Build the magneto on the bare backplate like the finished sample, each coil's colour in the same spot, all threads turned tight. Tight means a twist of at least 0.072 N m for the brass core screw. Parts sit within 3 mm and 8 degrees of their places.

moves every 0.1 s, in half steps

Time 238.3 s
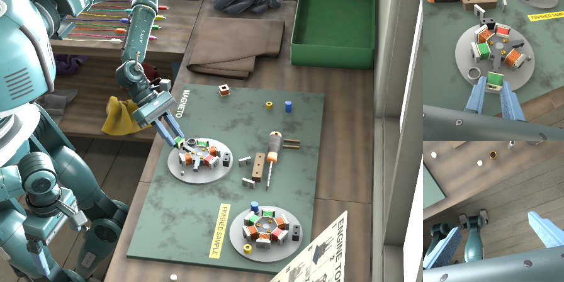C542 R411778474500600500461500408110e340723450 L464815596554571455436500423024e444745688

hold
hold
L501502497
L502504496500502500500
L503504498
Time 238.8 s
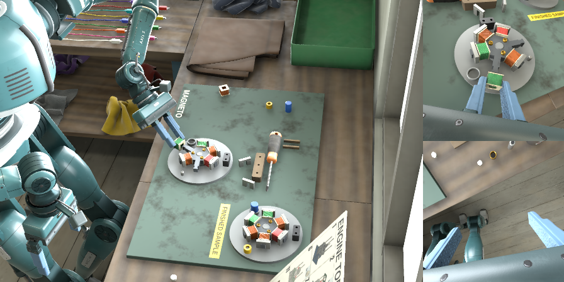C542 R411778474500600500461500408110e340723450 L464815595554571455436500424024e444746688

L503504498
L505504497
L505502497
L507500496
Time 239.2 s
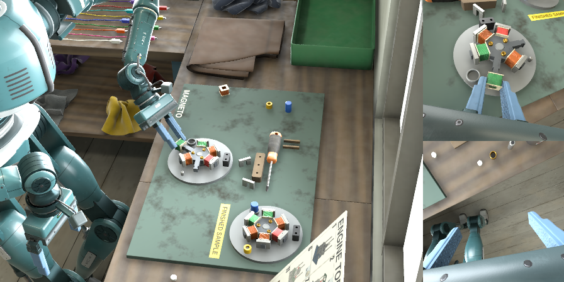C542 R411778474500600500461500408110e340723450 L465816595554571455435500424024e444746687

L507498493
L511500491
L514500489
L517500485
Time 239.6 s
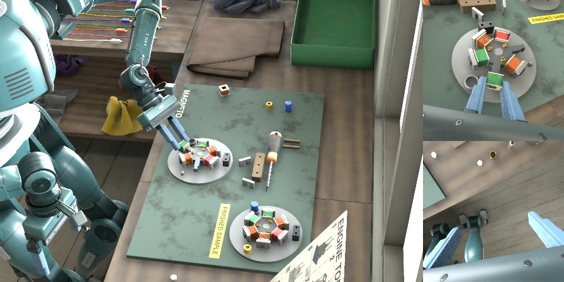C542 R411777474500600500461500408110e340723450 L468816592554571454435500424024e446746686

L520500483
L518500484
L515500486
L509500492
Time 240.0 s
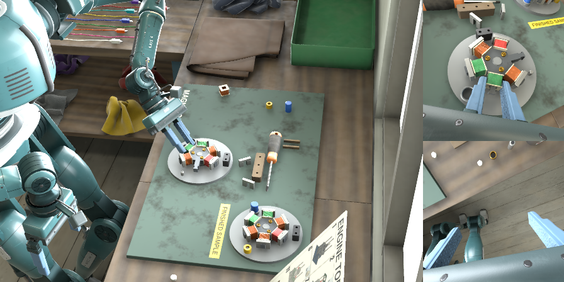C542 R411777474500600500461500408110e340723450 L471816589554571455436500424024e448747683

hold
hold
L502500499500500500510
L502500499500500500507
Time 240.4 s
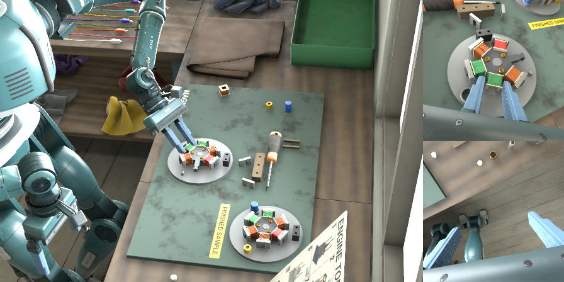C542 R411777474500600500461500408110e340723450 L472816589554571455436500424032e448747683

hold
L500500500
L494492506
L486480516500498500500
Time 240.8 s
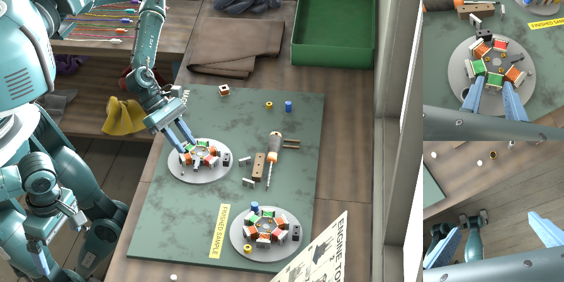C542 R411778474500600500461500408110e340723450 L471815590554571455435500424031e448747683

L486472539500486500500
L497470568500470500500
L511474594500456500507
L523480610500450500500
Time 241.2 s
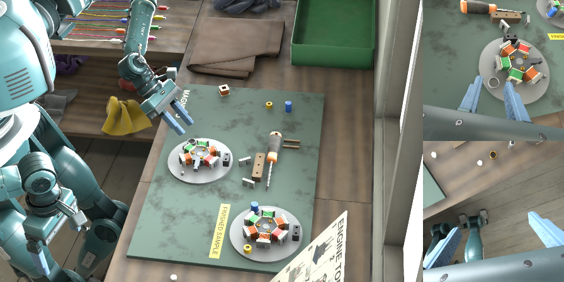C542 R411778474500600500461500408110e340723450 L471809605563571468455500411038e442743691

L530488618500446500500
L534492620500446500500
L536498619500446500500
L540500619502446499500
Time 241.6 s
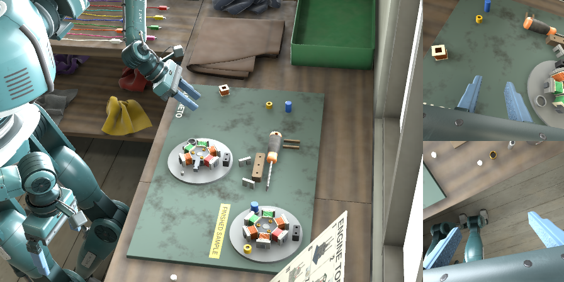C542 R411777474500600500461500408110e340723450 L478808630570571494493499400038e433735699

L541506613502448499500
L541510604500450500500
L536514586500458500500
L532516560500468500500
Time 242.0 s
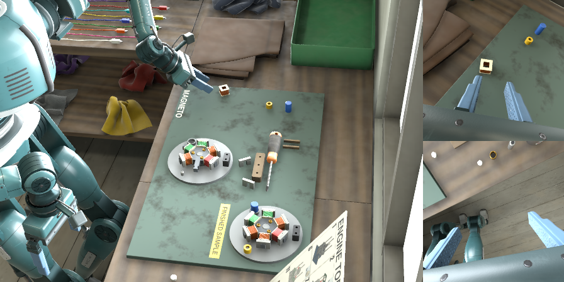C542 R411777474500600500461500408110e340723450 L486810650568571518525500403038e429731701

L523514533502480499500
L510508513
L504502502
hold
hold
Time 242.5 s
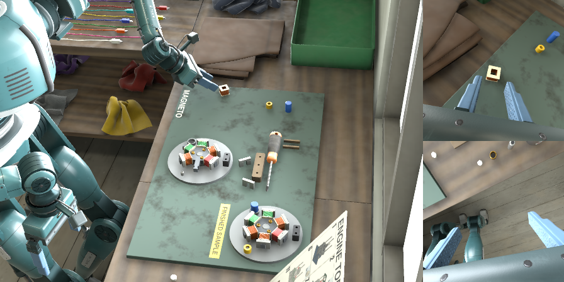C542 R411777474500600500461500408110e340723450 L488811653567570522531500405038e430732701

hold
L508510502
L518520506
L524526509501498502500
L524526509
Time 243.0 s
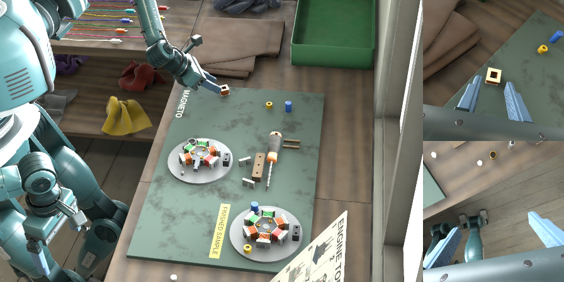C542 R411777474500600500461500408110e340723450 L491815654567571523532500405038e432734700

L523524507e515506491
L518520506500502500462
L511510503
hold
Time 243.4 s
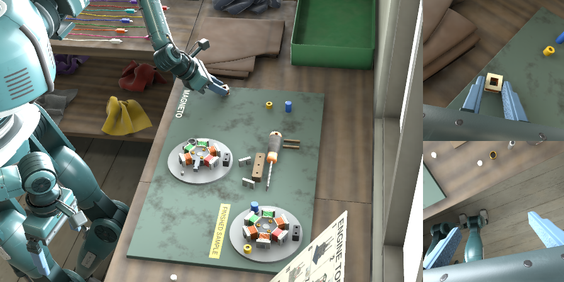C542 R411777474500600500461500408110e340723450 L495819655567571523531501405025e434735698

hold
L500496500
L500478500
L500456496498502501500
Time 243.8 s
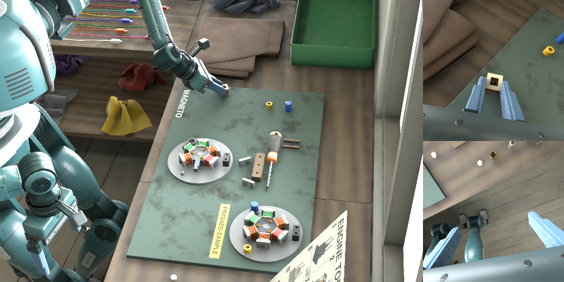C542 R411778474500600500461500408110e340723450 L495817655567571522531501405024e433735699

L497440476497516514500
L490436450495534526500
L484446421494548536500
L478462403496554540500
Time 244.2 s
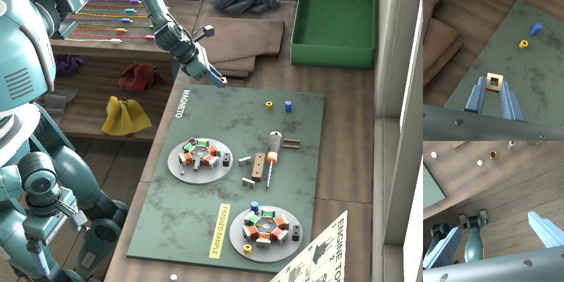C542 R411777474500600500461500408110e340723450 L493805646557582507511501401024e429729702

L476476393500556542500
L472486390506556544500
L471490391510556543500e579522442
L469492392513556541500e588522425
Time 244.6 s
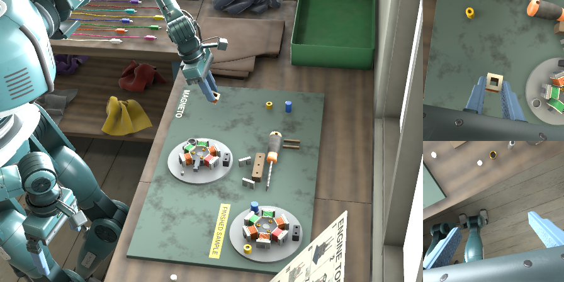C542 R411778474500600500461500408110e340723450 L487801623529595492470501405024e441732694

L470496394519556538500e592522408
L469500397522556536500e589520393
L470502398525556534500e585516375
L473502399529556532500e575514362
